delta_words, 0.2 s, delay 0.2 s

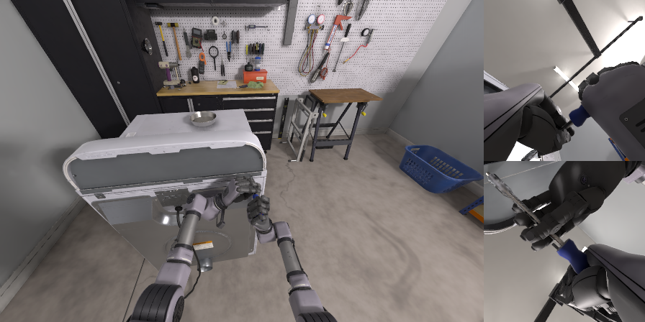R 87 423 316, 44 -90 -4, -90 -44 -3, 0, tips 21 64 108, 22 41 65, 5 39 66, -11 35 61, -27 37 55. L 60 478 395, 98 3 17, -3 100 -1, 0, tips 12 -44 123, 20 -47 124, 5 -49 125, -10 -44 120, -29 -54 109. Base. Head 0 40. Camera 1385, 0 65 76, 100 0 0

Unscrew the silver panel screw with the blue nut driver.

R left 42 up 10 near 3 tipaway 10 cw 3 tipright 41t505519483i500502494m500502494r500504497l500502496 L left 7 up 2 away 5 tipaway 0t510461476i498523486m500511494r500502499l500502499 B500500500
